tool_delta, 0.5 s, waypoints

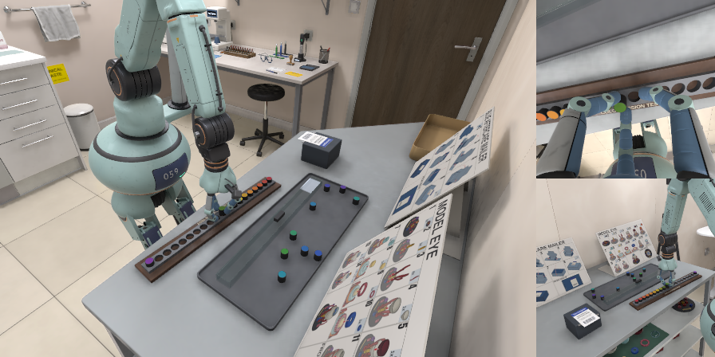R -121 560 625, -1 100 1, -99 0 -15, 27, tips 0 -17 146, 26 15 147, -16 10 147. Base. Camera 604, 1 58 81, 100 -2 0

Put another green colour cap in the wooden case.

R500500507500500500485t500505497i500500500m505493497 B500500500
